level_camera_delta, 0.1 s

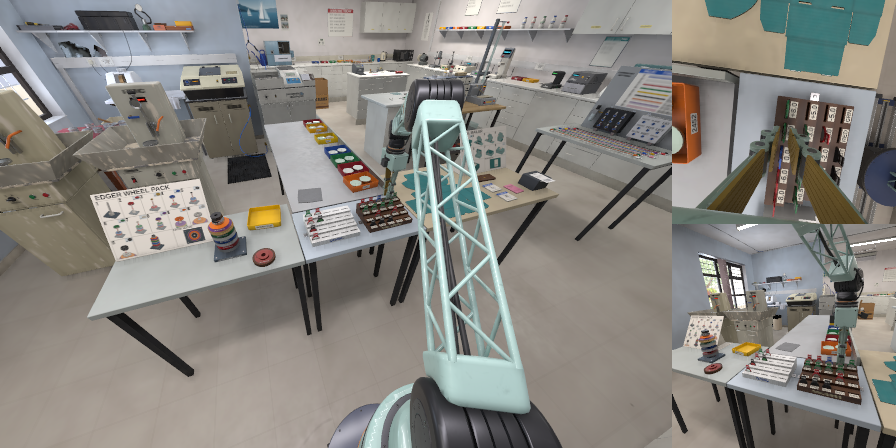R 287 678 1053, 0 100 0, 33 0 -95, 18. Camera 786, 0 65 76, 100 0 0

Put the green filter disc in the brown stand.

R498486499
